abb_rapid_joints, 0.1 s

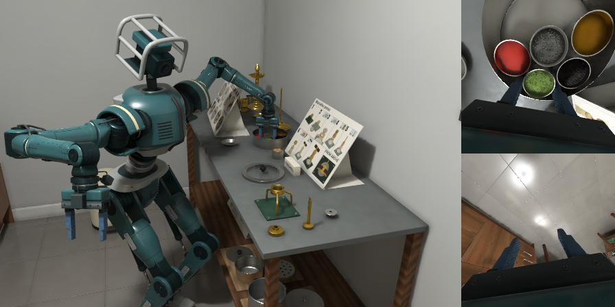R joints 67 111 -59 107 -96 85 -111, 300 -609 1002, 18 -28 -94, 94 34 7, 76. L joints 41 112 -70 102 -77 61 94, 248 589 848, 1 -1 -100, 97 25 1, 57. Torso joints 341. Base. Camera 1073 -1205 1621, -46 79 -40, 87 50 0
T_ROB_R: MoveAbsJ [66.7,111.2,-59.2,107.2,-95.7,85.2,-110.8], vmax, fine, tool0;
T_ROB_R: g_MoveTo 76.0;
T_ROB_L: MoveAbsJ [40.6,112.4,-69.7,101.9,-76.7,60.7,93.9], vmax, fine, tool0;
T_ROB_L: g_MoveTo 56.8;
Set_torso [340.9];
Set_base [0.0,0.0,0.0];

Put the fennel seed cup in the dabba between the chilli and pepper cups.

T_ROB_L: MoveAbsJ [40.5,112.3,-70.0,102.0,-76.8,60.3,94.0], vmax, fine, tool0;
T_ROB_L: g_MoveTo 47.0;
Set_base [-0.1,0.0,0.0];
